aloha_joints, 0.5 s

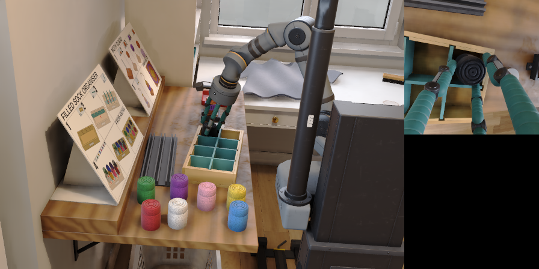R joints -17 -46 18 112 -19 36 103, 424 410 82, 23 25 -94, 63 70 34, 55. Torso joints 683. Base. Camera -1170 422 839, 90 1 -45, 4 -100 6
[-0.305, -0.795, 0.316, 1.953, -0.338, 0.631, 1.802, 0.43, 0.683, 0.000, 0.000, 0.000]

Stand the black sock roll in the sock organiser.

[-0.305, -0.794, 0.318, 1.952, -0.336, 0.636, 1.796, 0.55, 0.683, 0.000, 0.000, 0.000]
